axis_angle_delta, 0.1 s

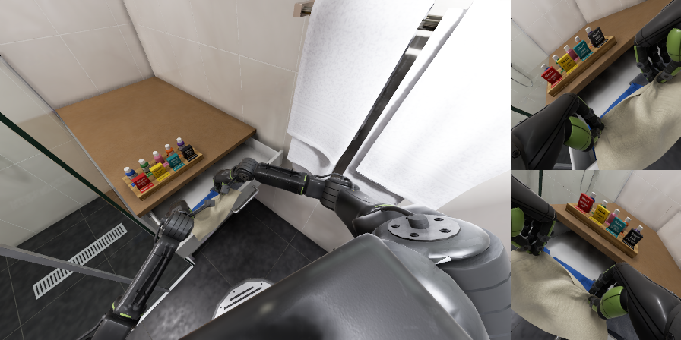R 523 -73 805, -3 15 -99, 85 53 6, 1, tips 16 40 123, 21 55 125, 4 55 125, -13 50 122, -28 52 109. L 462 75 805, 8 -7 -99, -97 -23 -6, 0, tips 13 -41 121, 21 -45 124, 4 -54 124, -12 -47 121, -27 -49 110. Base. Head -25 50. Camera 93 -33 1440, 58 -27 -77, -42 -91 0

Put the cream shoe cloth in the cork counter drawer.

right position: 0.8 0.4 -1.1; rotation: -0.47 0.55 0.69 0.3; gripper: 0.0; thumb: 0.0 0.9 -0.3; index: -0.1 -0.8 -0.3; middle: 0.0 -0.2 -0.1; ring: 0.0 0.0 0.0; little: 0.0 0.0 0.0
left position: 0.8 0.5 -1.1; rotation: 0.42 0.91 0.00 0.6; thumb: 0.6 -2.2 -1.1; index: -0.2 1.6 -0.8; middle: 0.0 0.6 -0.3; ring: 0.0 -0.1 0.0; little: 0.0 0.0 0.0
base: 0.0 0.0 0.0
head: -0.2 0.0
